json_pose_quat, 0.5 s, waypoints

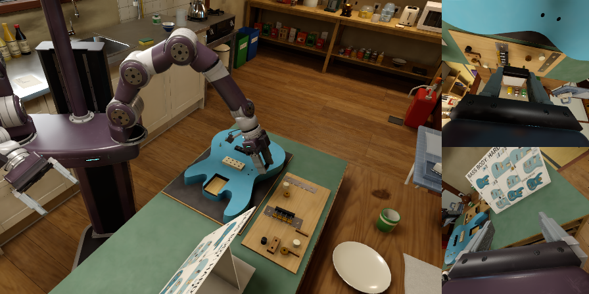R 378 43 1089, 48 72 -49, 64 -68 -37, 94. L 220 667 1010, 34 40 -85, -77 64 0, 51. Base. Camera 950 356 1684, -77 15 -61, 15 99 6
{"right": {"position": [0.378, 0.043, 1.089], "rotation": [0.329, -0.832, -0.232, -0.382], "gripper": 0.094}, "left": {"position": [0.220, 0.667, 1.010], "rotation": [0.247, -0.408, 0.871, 0.114], "gripper": 0.051}, "base": [0.000, 0.000, 0.000]}

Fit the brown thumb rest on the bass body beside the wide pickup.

{"right": {"rotation": [0.330, -0.832, -0.231, -0.382]}, "left": {"position": [0.139, 0.642, 0.967], "rotation": [0.243, -0.415, 0.869, 0.114], "gripper": 0.041}, "base": [0.001, 0.000, 0.000]}
